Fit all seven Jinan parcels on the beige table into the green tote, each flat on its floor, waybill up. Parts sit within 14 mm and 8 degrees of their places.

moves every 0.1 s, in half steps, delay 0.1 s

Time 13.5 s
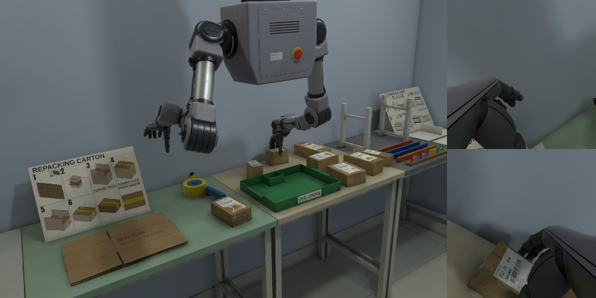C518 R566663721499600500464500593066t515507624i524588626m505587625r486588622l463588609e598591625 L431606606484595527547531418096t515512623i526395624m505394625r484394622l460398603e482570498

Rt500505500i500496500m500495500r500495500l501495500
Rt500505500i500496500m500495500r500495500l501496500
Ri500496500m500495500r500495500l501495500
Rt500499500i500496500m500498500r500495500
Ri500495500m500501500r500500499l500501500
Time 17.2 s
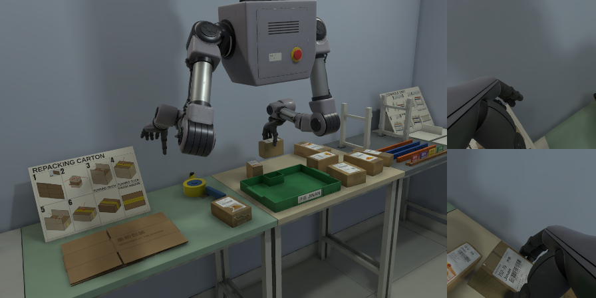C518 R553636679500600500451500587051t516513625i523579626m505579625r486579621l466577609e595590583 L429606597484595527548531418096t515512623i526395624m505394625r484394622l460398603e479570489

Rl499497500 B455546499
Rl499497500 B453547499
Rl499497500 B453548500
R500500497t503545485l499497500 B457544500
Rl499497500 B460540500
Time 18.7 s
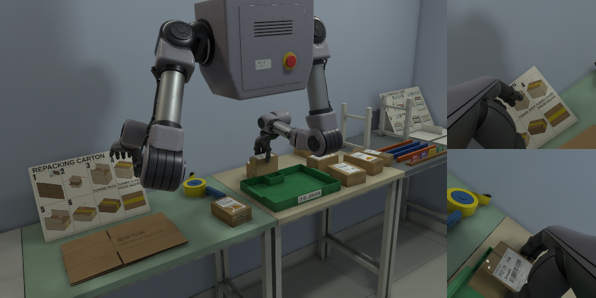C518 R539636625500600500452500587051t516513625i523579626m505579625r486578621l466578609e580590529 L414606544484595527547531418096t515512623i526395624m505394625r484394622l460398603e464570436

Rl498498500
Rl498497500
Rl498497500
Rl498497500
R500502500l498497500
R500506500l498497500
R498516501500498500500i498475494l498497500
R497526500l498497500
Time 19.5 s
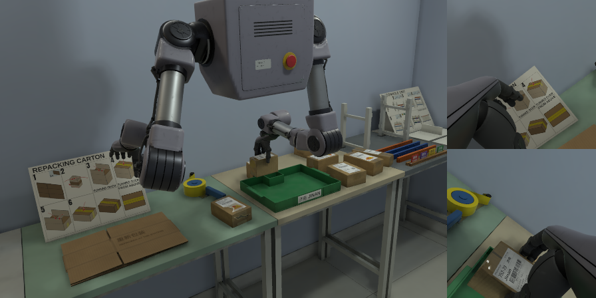C518 R539637625500600500452499587051t515513625i523579626m505579625r486579621l465578609e580590529 L414606544484595527547531418096t515512623i526395624m505394625r484394622l460398603e464570436

R497536500500496500500l497497500
R497542500l497497500
R498546501500498500500m500486496l497496500
R497546500l497496500
R497546497l497496501
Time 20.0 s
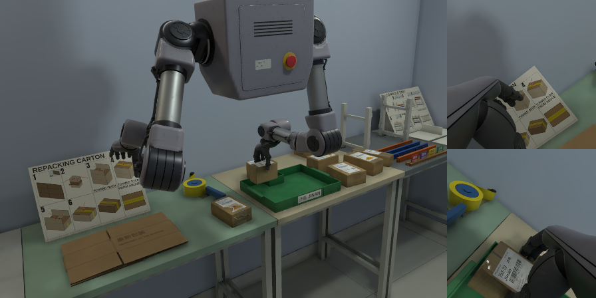C518 R538647625500600500449500586051t515513625i523579626m505579625r486579621l465578609e580590530 L414606544484595527547531418096t515512623i526395624m505394625r484394622l460398603e464570436

R496544495l497496501
R493540501l497497500
R487536509l497498500
R481526524l497498500
R476518539t504545485l497497500
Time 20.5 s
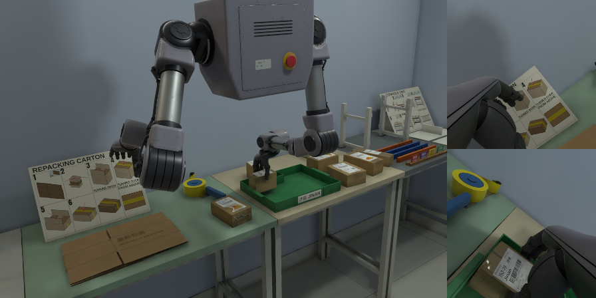C518 R536658626500600500449500586051t515513625i523579626m505579625r486579621l465578609e577591532 L414606544484595527547531418096t515512623i526395624m505394625r484394622l460398603e464570436

R473510548l497497500
R472506551l497497500
R477504541l497497500
R482504531l497497500
R490504519l497497500
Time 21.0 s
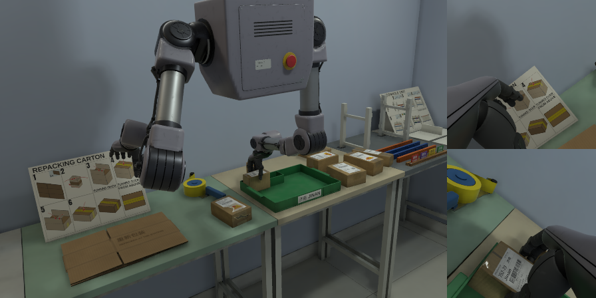C518 R530661637500600500449500586051t516513625i523579626m505579625r486579621l465578609e571592543 L414606544484595527547531418096t515512623i526395624m505394625r484394622l460398603e465570436

R494504511l497496500
R497502505l496496500
Rl496496500
Rl496496500
Rl496496501
Rl496496501
Rt501524495i499487498m500493498r500497500l498498500
Rt500499500i500499500m500499500r500499500l500500499
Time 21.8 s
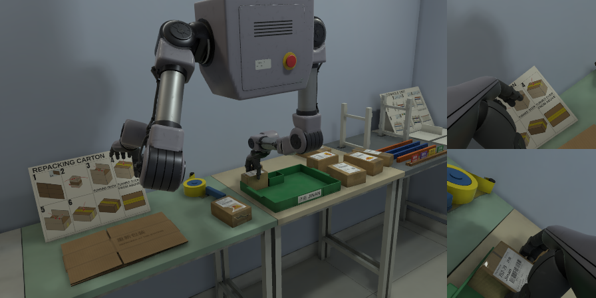C518 R529662639500600500449500586051t516513625i523579626m505579625r486579621l466578609e569593546 L414606544484595527547531418096t515512623i526395624m505394625r484394622l460398603e464570436

Ri500501500m500501500r500501500
Rl500501500
Rt500501500i500501500m500501500r500502500l500502500
Ri500501500m500501500r500502500l500502500
Rt500497500i500505500m500505500r500505500l499505500
Rt500493499i501509500m500508500r499508500l498508501
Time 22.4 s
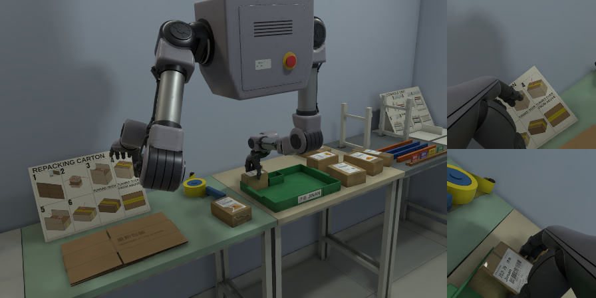C518 R528662639500600500449500586056t516510625i524581626m505581625r486581622l465580608e569593546 L414606544484595527547531418096t515512623i526395624m505394625r484394622l460398603e464570436

Rt500492499i501510500m500510500r499510500l498509500
Rt500496500i501506500r499506500l499505500
Ri500501500m500502500r500502500
Rt500501501i500498500m500499500r500499500
hold
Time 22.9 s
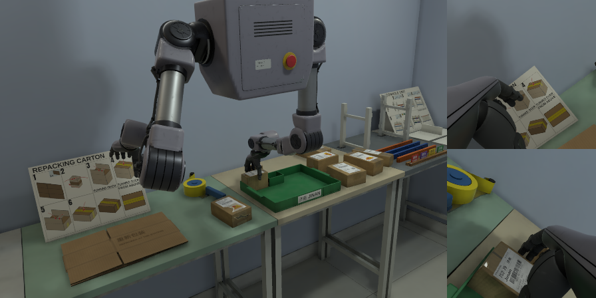C518 R528662639500600500449500586072t516503625i524590626m505590625r485590622l463590609e569593546 L414606544484595527547531418096t515512623i526395624m505394625r484394622l460398603e464570436

hold
R500494500
R500486500
R503470500
R507456502500502500500
R519448507500508500500
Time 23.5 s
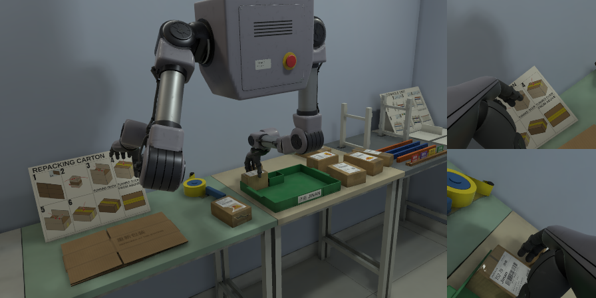C518 R529658639500600500450500586071t516504625i524589626m505590625r485590622l463589609e569593545 L414606544484595527547531418096t515512623i526395624m505394625r484394622l460398603e464570436

R535452512500516500500t499497500i500503500m500503500r500503500l499503499
R555466518500524500500t499496500i500504500m500504500r500504500l499504499
R574482524499532498500
R582494527500536500500
R586498529500538500500
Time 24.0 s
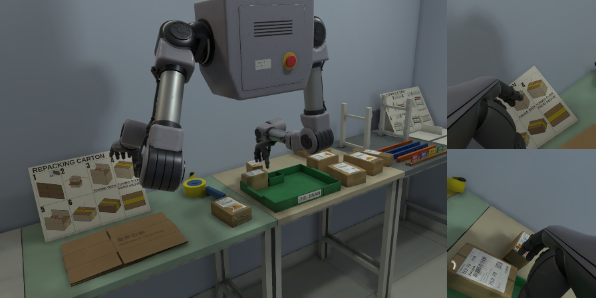C518 R542649644500600500468500595078t515500625i525593626m505593625r485593622l463592608e578592545 L414606544485595527547531418096t515512623i526395624m505394625r484394622l460398603e464570436

R583500526500538500500
R585500527500538500500
R586500529500540500500
R587500527500538497500
R586500529500538497500
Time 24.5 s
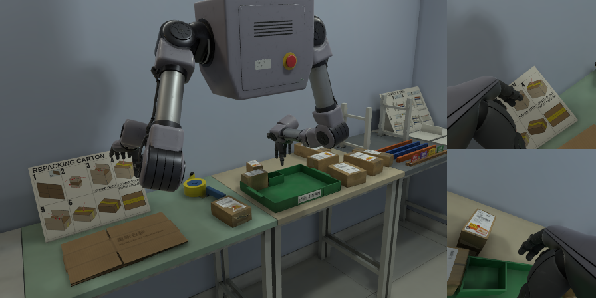C518 R564649651499600500502500600079t515500625i525593626m505594625r485594622l463592608e592589550 L414606544485595527547531418096t515512623i526395624m505394625r484394622l460398603e464570436

R586500529502538499500
R586500529500540500500
R587500527499540498500
R583500528500538500500
R585500527502538499500
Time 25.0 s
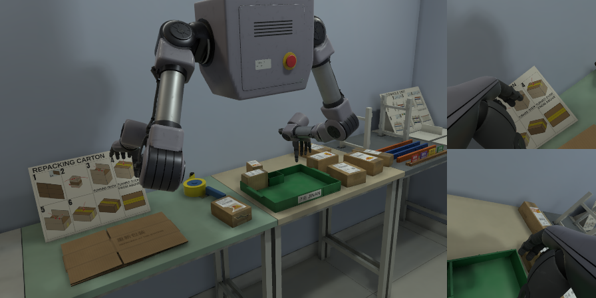C518 R586649658499600500536501593079t515500625i525593626m505594625r485594622l463592608e603585558 L414606544485595527547531418096t515512623i526395624m505394625r484394622l460398603e464570436

R585500527500538497500
R585500527499538498500
R573500526500532500500
R565500520502528499500
R543500513502520499500
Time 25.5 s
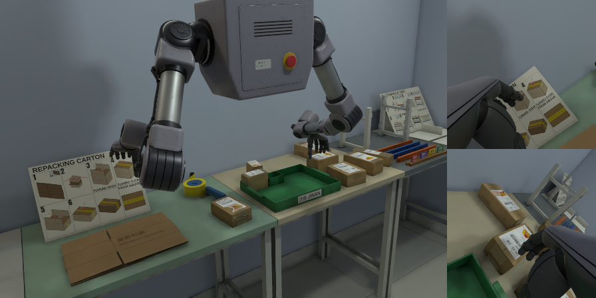C518 R607649665499600500563501578079t515500625i525593626m505594625r485594622l463592608e609580567 L415606544485595527547531418096t515512623i526395624m505394625r484394622l460398603e464570436

R526500509499512498500
R511500504499506498500
hold
R500500500
R500500500
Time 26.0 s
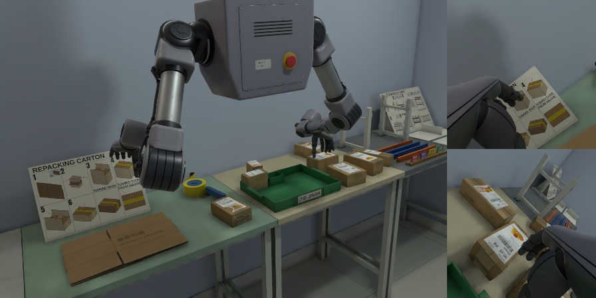C518 R612649667500600500569500572079t515500625i525593626m505594625r485594622l463592608e610579570 L414606544484595527547531418096t515512623i526395624m505394625r484394622l460398603e464570436

hold
B500494500
B499485500
B498473500
B497463500
B496452500
